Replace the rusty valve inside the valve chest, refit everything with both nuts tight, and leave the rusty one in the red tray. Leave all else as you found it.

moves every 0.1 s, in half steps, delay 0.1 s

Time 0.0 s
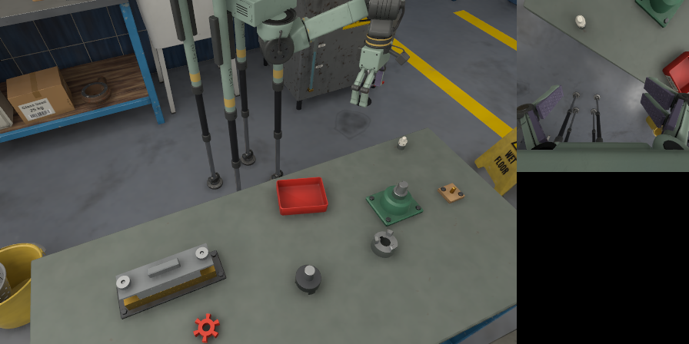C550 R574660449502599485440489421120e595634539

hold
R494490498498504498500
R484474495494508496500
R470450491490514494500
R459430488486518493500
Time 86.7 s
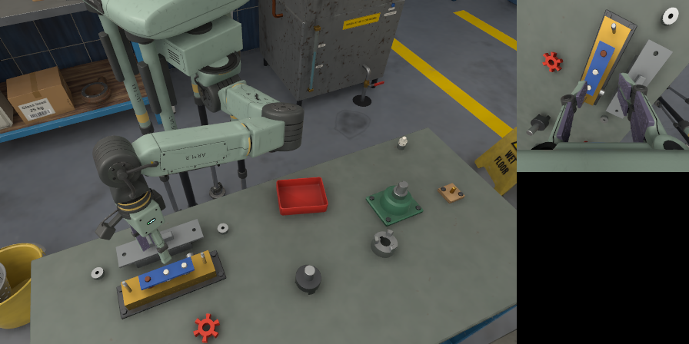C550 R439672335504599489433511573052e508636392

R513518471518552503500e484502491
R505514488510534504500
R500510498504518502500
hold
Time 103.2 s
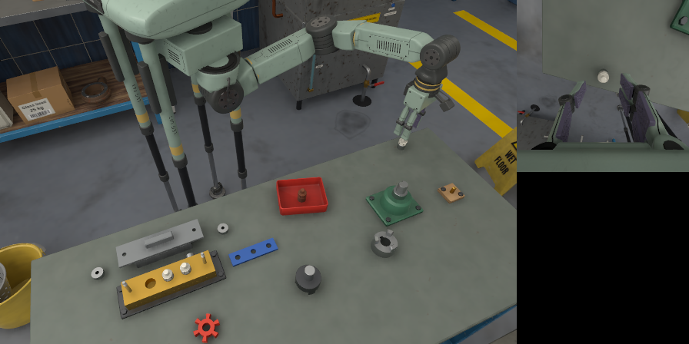C550 R607682438500600500422500438056e546642502

R500500500
R500502500
R498520500
R498540500
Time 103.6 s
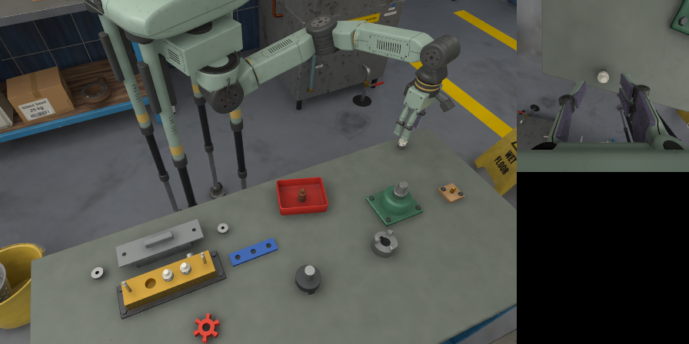C550 R607682438500600500422500438056e546642502

R500548500
R500544500
R500534500
R500522500
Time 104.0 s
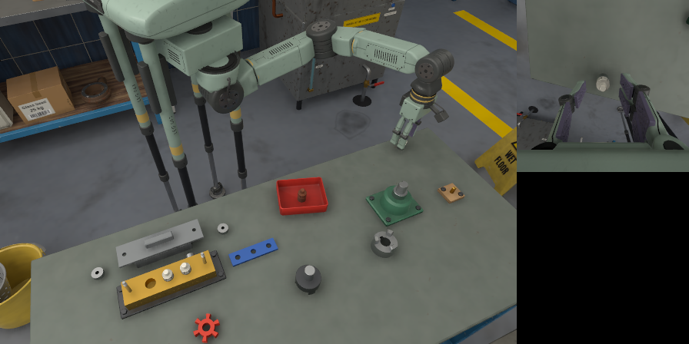C550 R607692438500600500422500438056e546647503

R500512500
hold
hold
R500500500500500500461
hold
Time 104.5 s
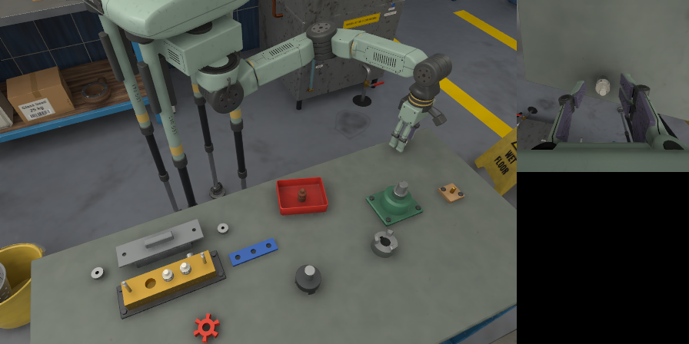C550 R607694438500600500422500438056e546648504

hold
hold
hold
hold
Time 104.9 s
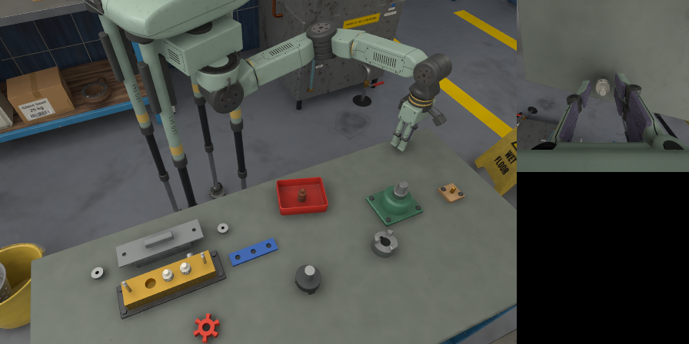C550 R607694438500600500422500438035e546648504

hold
hold
hold
hold
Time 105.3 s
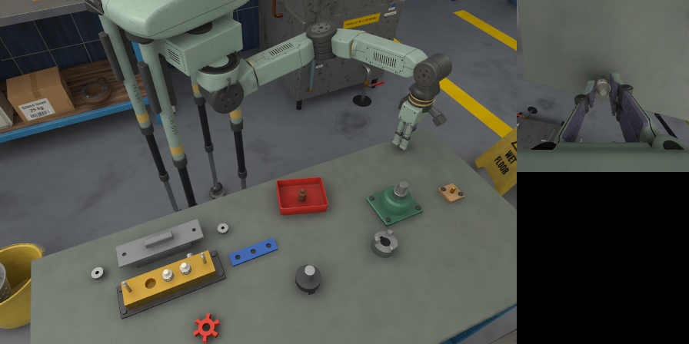C550 R607694438500600500422500438022e546648504

R500478500500504498500
R500452500500510496500
R500422500500516492500
R496402496497522488500
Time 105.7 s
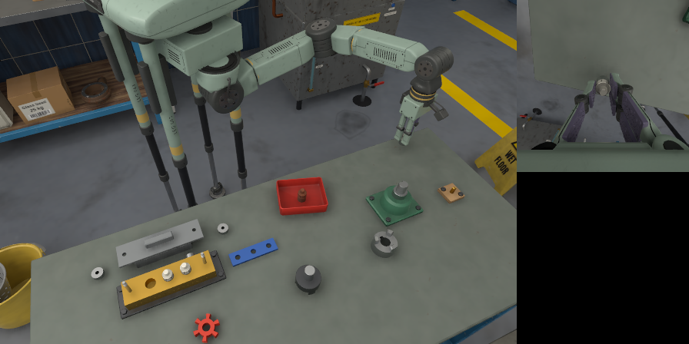C550 R607688438502600499419502442022e546646504

R475396483495528478500
R453406468493532468500
R432430453490530460500
R419462443490526458500
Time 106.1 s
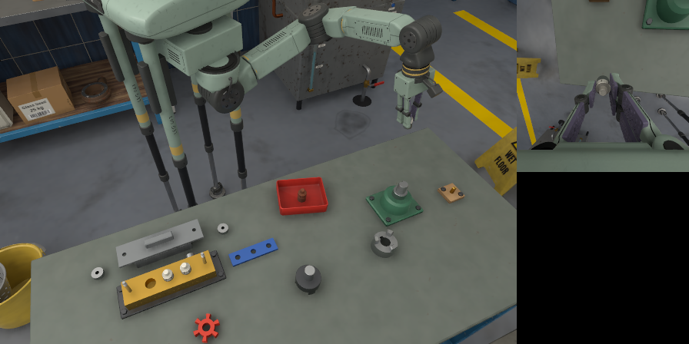C550 R600666433521597493410517460022e541636508

R409480434490526460500e474502541
R405486430491526468500
R403490426493526478500
R405494426495526486500
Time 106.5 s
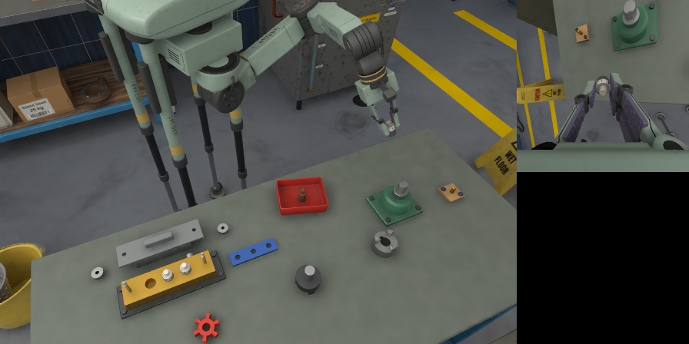C550 R580662419545587480412540475022e535634516

R402498422496526494500
R402500420498528500500
R402500418498528504500
R404500420498528506500
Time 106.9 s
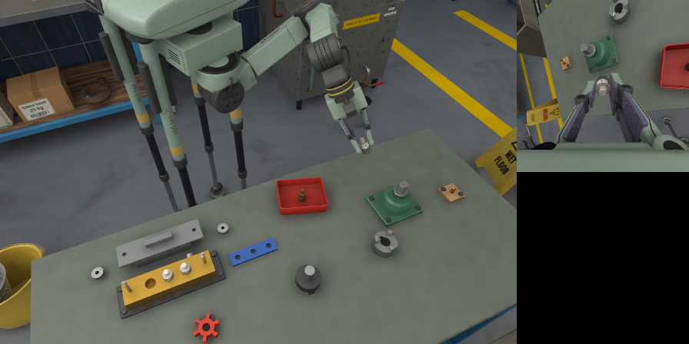C550 R559661402544585470410544493022e537631510

R404500420498528504500e541510424
R402500420498528502500e544518414
R400502422498528502500e532504414
R399500426498528502500e518488419
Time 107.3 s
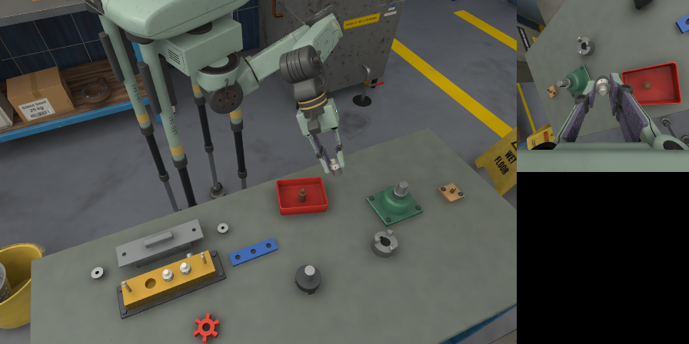C550 R538661385535585461410542511022e545631494

R397498428496528502500e524506405
R399500434498528502500e522514399
R395502437498528504500e508500402
R391500441498528504500e498494404
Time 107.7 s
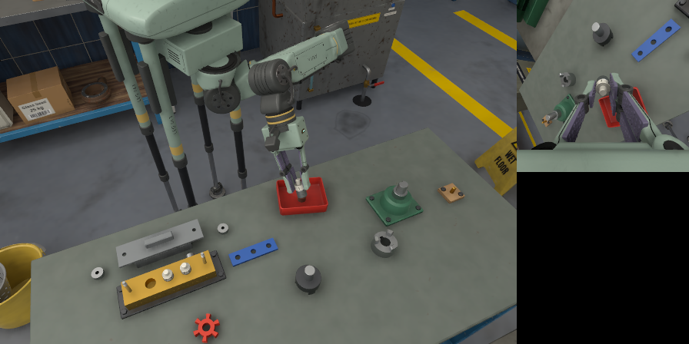C550 R515661370525585454413541529022e550631473

R387498443498528502500e499512388
R387500443498528502500e491512388
R389502445498528504500e478496401
R389498445498528502500e472494403
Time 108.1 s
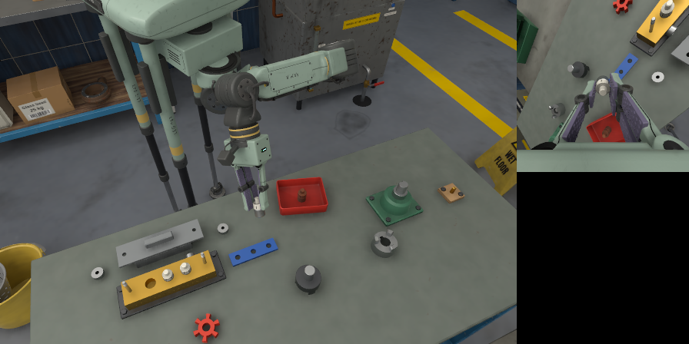C550 R491661357513585449420539546022e548632450

R391498445498526502500e469516389
R391502445500526502500e461518392
R389506443508528500500e443498394
R391506443516526497500e425484397
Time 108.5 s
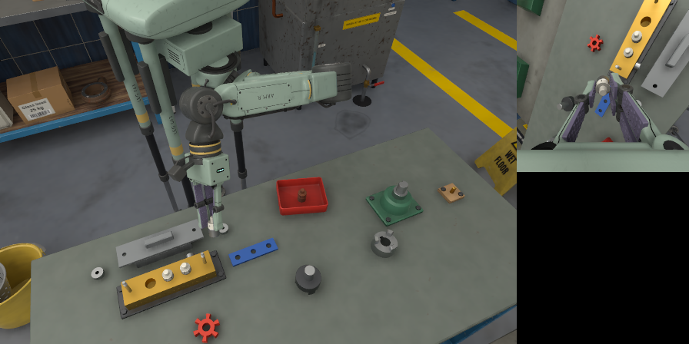C550 R466662345501586449431538562022e541632427

R397510442526524495500e409484396
R401516442536526492500e393492393
R405518444542526492500e379502397
R414526450544524494500
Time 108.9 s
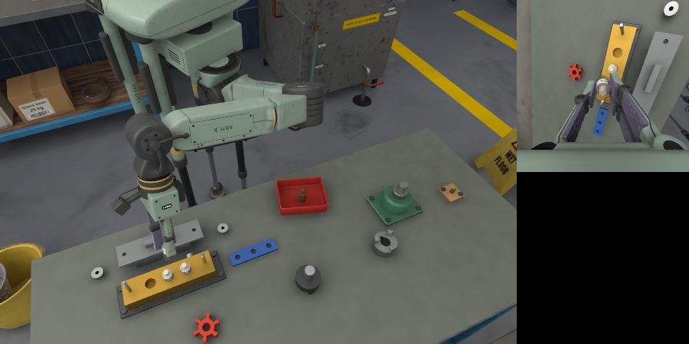C550 R444664333498596471447524581022e521630403

R438546463540522494500
R463562478532522495500e426522453
R483562489520514495500
R496550498508506498500
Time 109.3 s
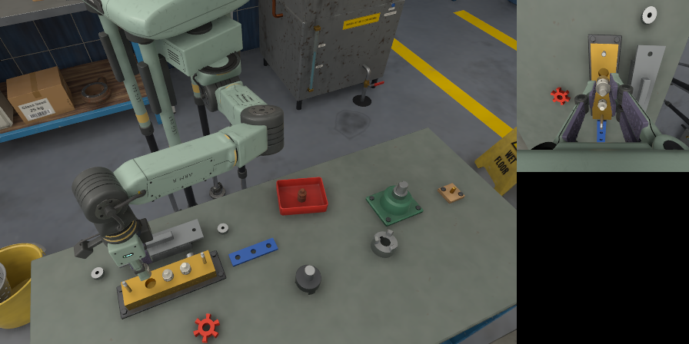C550 R432675326500600499462501592022e498634387

R500534502
R502522500
R500512498
R500504500
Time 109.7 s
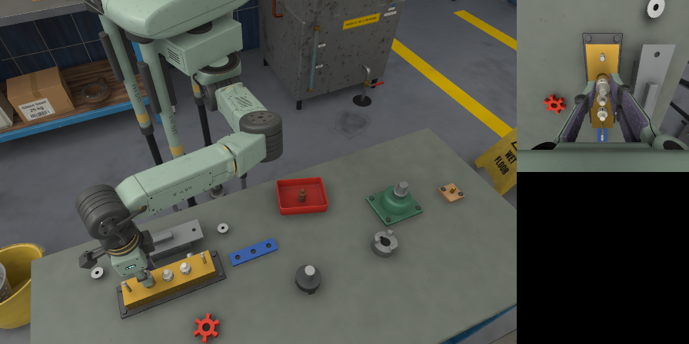C550 R432682326500600500463500593022e497637386

hold
hold
hold
R500502500
R500506500
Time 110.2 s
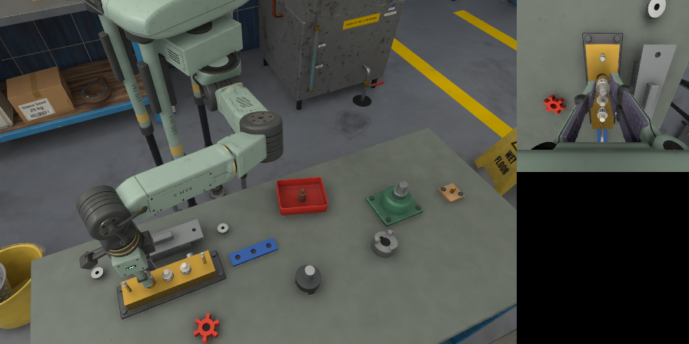C550 R432682326500600500463500593022e497638386

R500510500
R500510500
R500510500
R500510500
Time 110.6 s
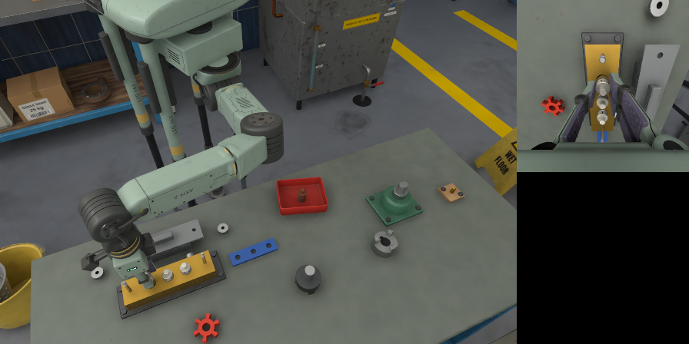C550 R431684326500600500463500593022e497638385

R500512500
R500512500
R500512500
R500510500
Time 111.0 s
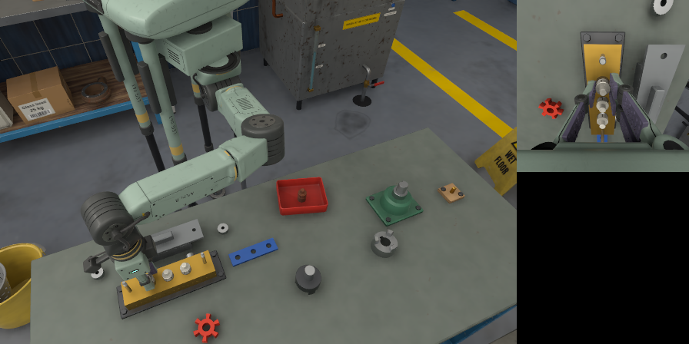C550 R432687326500600500463500593022e498639385

R500510500
R500510500
R500508500
R500500500
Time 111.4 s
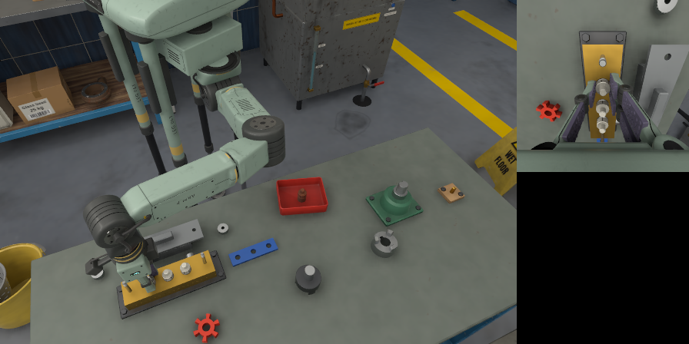C550 R432689326500600500463500593022e498641385

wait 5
R500500500500500500522
hold
hold
hold
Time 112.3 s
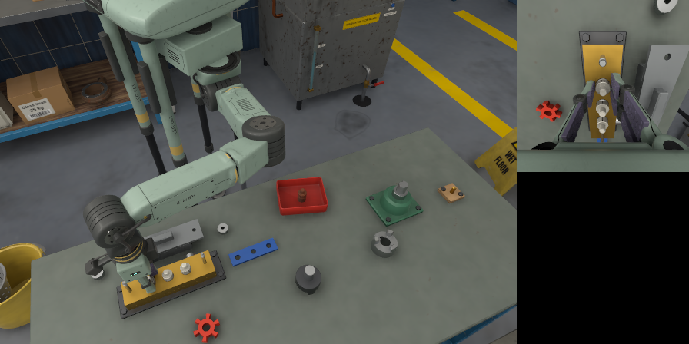C550 R432689326500600500463500593029e498641385

hold
hold
hold
R500486500
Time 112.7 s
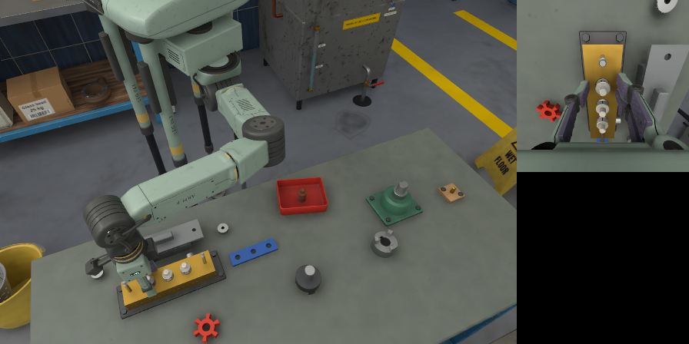C550 R432689326500600500463500593044e498641385

R500466500500500500510
R512446505
R535434514
R567448527
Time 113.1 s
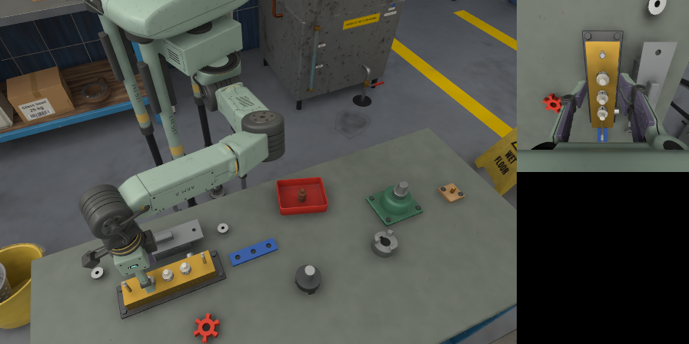C550 R433680326500600500463500593054e498637386

R598474538
R614494543
R616500547
R614500547
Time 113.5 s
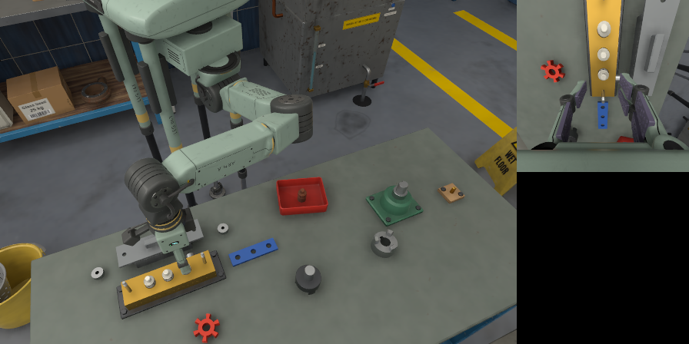C550 R455675335500600499463501593054e514634396

R618500547
R614512545
R608528543
R586546534
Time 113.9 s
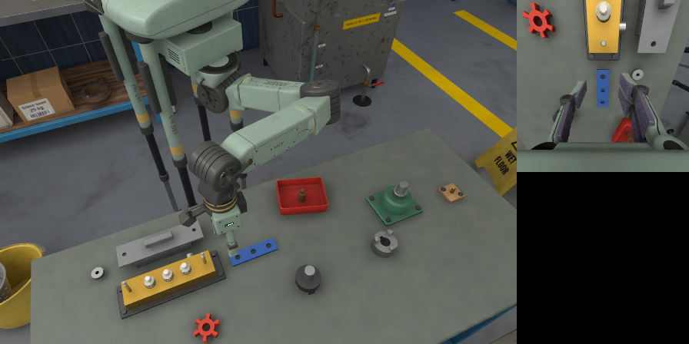C550 R479676345500600499463500593054e532636412

R555564522
R526564509
R508546504
R502524502
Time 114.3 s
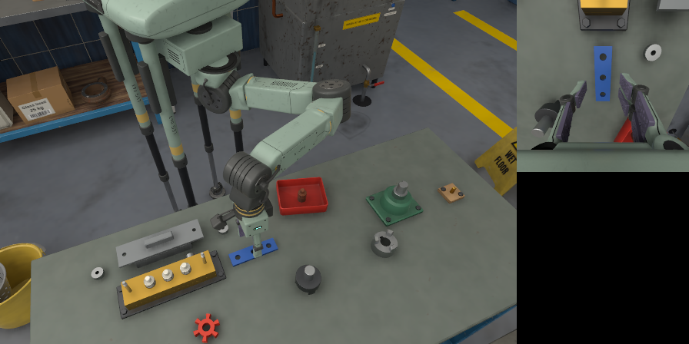C550 R490689349500600500463500593054e541643421

R500510500
hold
hold
R500502500
R500514500
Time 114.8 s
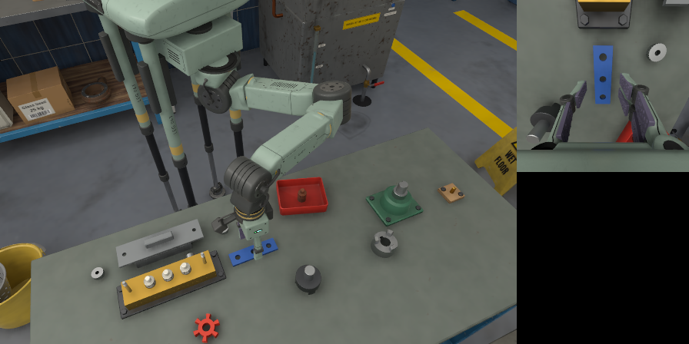C550 R490691349500600500463500593054e542644421

R500526500
R500532500
R500532500
R500524500
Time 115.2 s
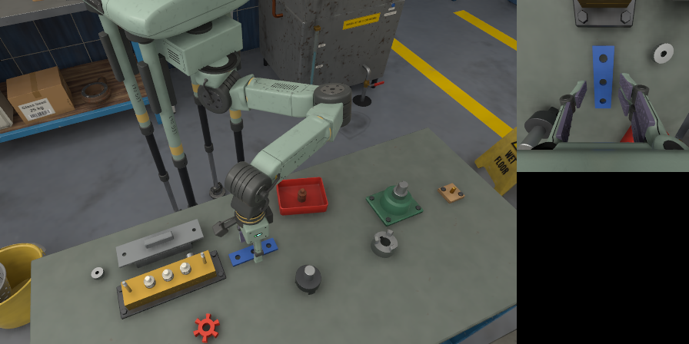C550 R490696349500600500463500593054e543647421

R500516500
R500508500
hold
hold
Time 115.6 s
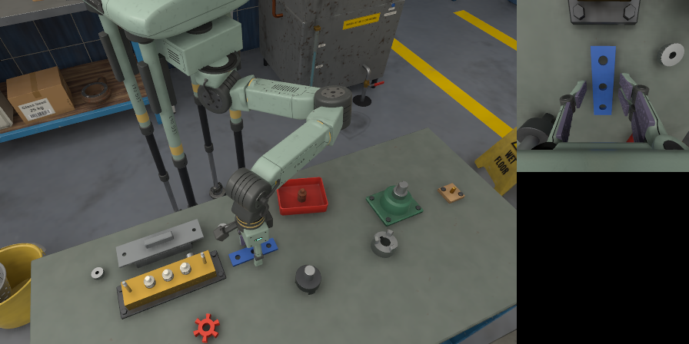C550 R490699349500600500463500593054e543648421

R500500500500500500473
hold
hold
hold
hold
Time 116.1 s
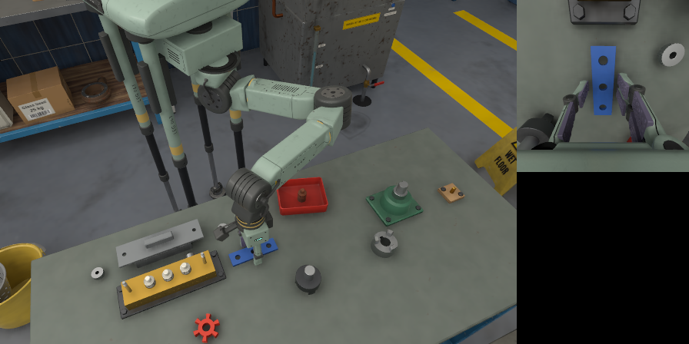C550 R490699349500600500463500593044e543648421

hold
hold
hold
R500502500500500500493
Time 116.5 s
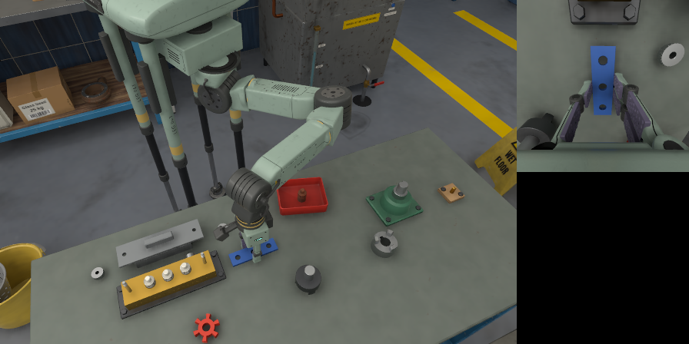C550 R490699349500600500463500593034e543648421

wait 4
R500480500e498496498
R498454500e496486498
R496424498
R488404497
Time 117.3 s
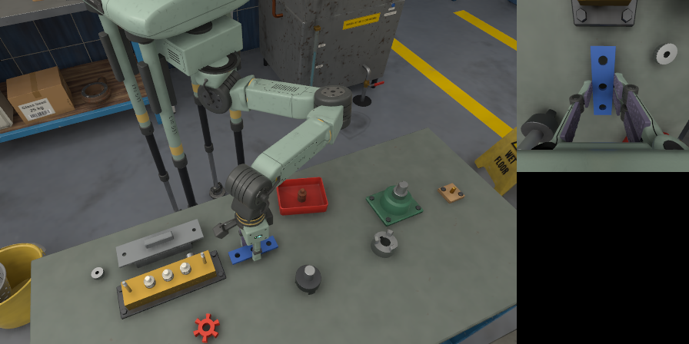C550 R490695349500600500463500593034e543647421

R459406484
R429420471
R402454460
R392486457
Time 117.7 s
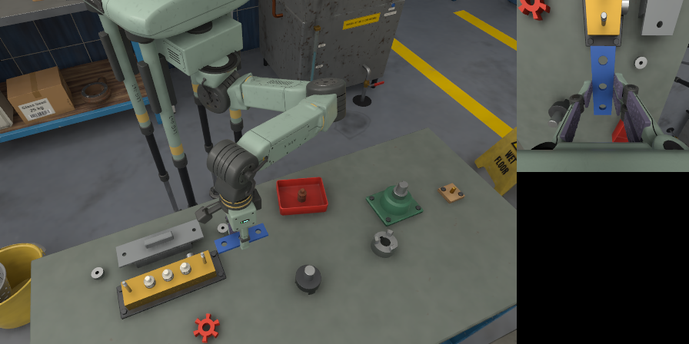C550 R481675345500600500463500593034e535637415

R386500455
R386502455
R394506459
R410514464
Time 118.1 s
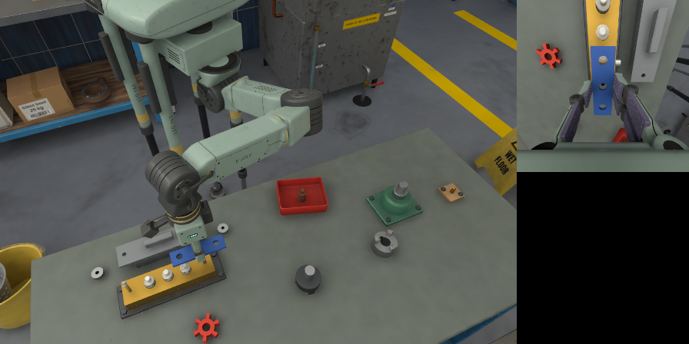C550 R457673336500600501463499593034e518633399

R437524473
R461530484
R482528493
R494522496
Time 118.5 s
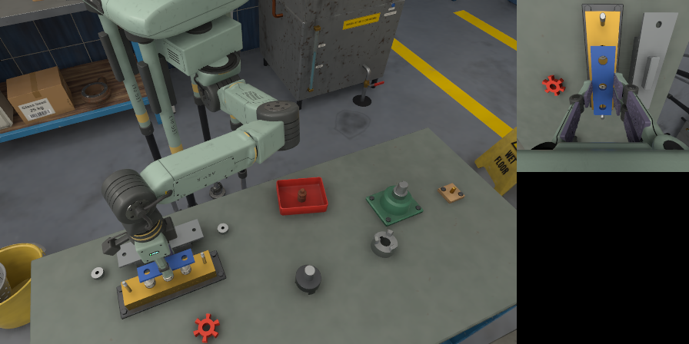C550 R442678330500600500463500593034e506635391

R500512498
R500504500
hold
hold
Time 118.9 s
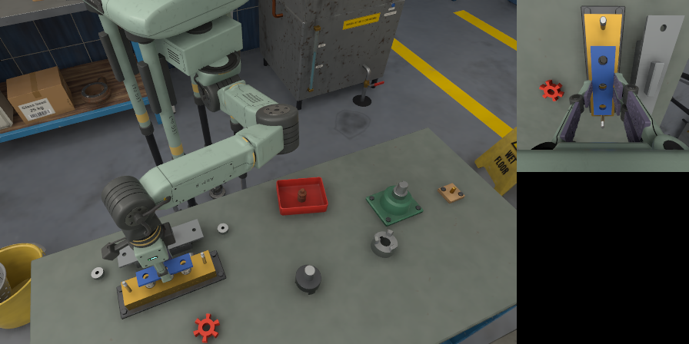C550 R441681329500600500463500593034e506636390

hold
R502502502
R502506502
R500510500
R500510500
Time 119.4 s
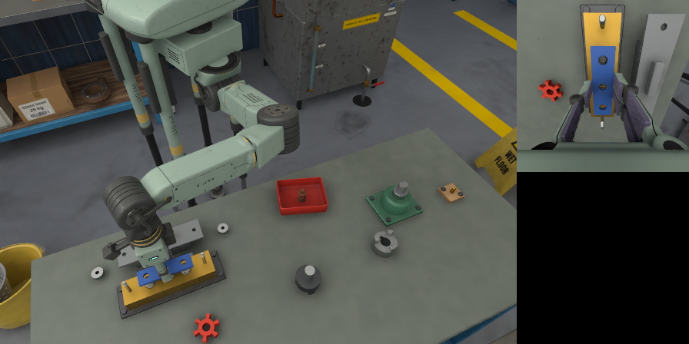C550 R441682330500600500463500593034e507636390

R500512500
R500512500
R500512500
R500510500
